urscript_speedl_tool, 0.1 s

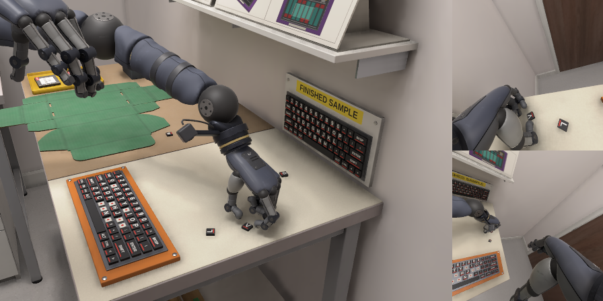R -219 172 515, 0 100 0, 95 0 -32, 96, tips 15 -12 123, 21 106 124, 4 106 125, -13 107 122, -28 104 102. L 40 477 605, -9 99 -11, -78 0 63, 16, tips 17 -25 107, 17 -68 108, 7 -43 74, -10 -40 66, -21 -39 60. Base. Camera 485, 0 47 88, 100 0 0

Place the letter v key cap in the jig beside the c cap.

speedl(in_tool([0.000, 0.000, 0.000, 0.00, 0.00, 0.00]), a=5) # right
rq_move(0) # right
set_thumb([0.000, 0.000, 0.000]) # right
set_index([0.000, 0.000, 0.000]) # right
set_middle([0.000, 0.000, 0.000]) # right
set_ring([0.000, 0.000, 0.000]) # right
set_little([0.000, 0.000, 0.000]) # right
speedl(in_tool([0.001, 0.001, 0.052, 0.01, -0.09, -0.02]), a=5) # left
rq_move(222) # left
set_thumb([0.000, -0.038, 0.001]) # left
set_index([0.004, 0.044, 0.000]) # left
set_middle([0.000, 0.000, 0.000]) # left
set_ring([0.000, 0.000, 0.000]) # left
set_little([0.000, 0.000, 0.000]) # left
set_base([0.000, 0.000, 0.00])
